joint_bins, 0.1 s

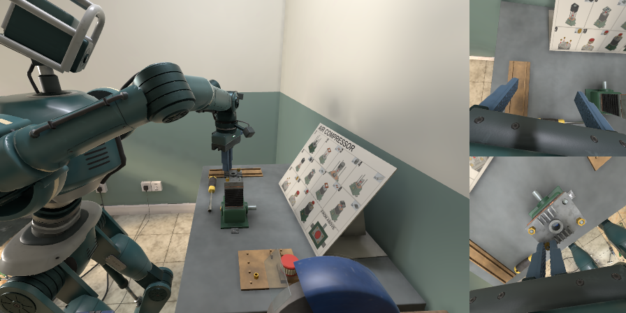R joints 113 -7 -110 73 -60 76 100, 441 102 175, -1 1 -100, -48 -88 -1, 9. L joints 91 72 -78 116 -101 76 34, 490 309 212, 49 -9 -87, -18 -98 0, 98. Torso joints 393. Base. Camera 432 -598 497, 4 92 -38, 100 -5 -1

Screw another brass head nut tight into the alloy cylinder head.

129 127 127 128 129 126 140 0 128 128 128 128 128 128 128 228 128 128 128 128
